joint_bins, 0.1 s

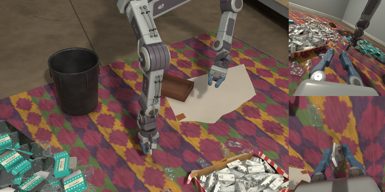R joints 63 24 10 78 -4 14 -5, 223 -307 102, 5 3 -100, -37 -93 -4, 22. L joints 34 40 73 82 -30 -31 50, 291 45 277, 29 -95 -13, -95 -30 9, 14. Torso joints 14. Base. Camera 782 -1037 1090, -50 61 -61, 76 64 2

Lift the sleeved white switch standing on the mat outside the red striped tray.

143 126 124 147 124 135 109 1 128 128 128 128 128 128 128 49 128 128 128 128
